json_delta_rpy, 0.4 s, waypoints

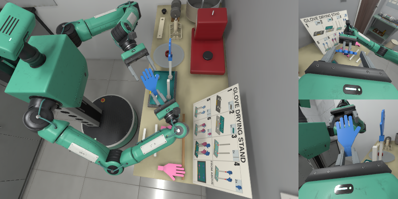R 584 -81 1064, -57 82 9, 82 57 -1, 21. L 544 -24 1158, 51 -73 -46, -82 -57 1, 81. Base. Camera 662 -399 1739, -15 39 -91, 99 7 -13

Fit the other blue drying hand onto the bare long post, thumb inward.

{"right": {"position": {"x": -0.3, "y": 0.3, "z": 0.2}, "grip": 0.00}, "left": {"position": {"x": 2.1, "y": -3.5, "z": -5.0}, "rotation": {"roll": 0.1, "pitch": 0.4, "yaw": 0.1}}, "base": {"forward": -0.1, "left": 0.0, "turn_left": 0.0}}
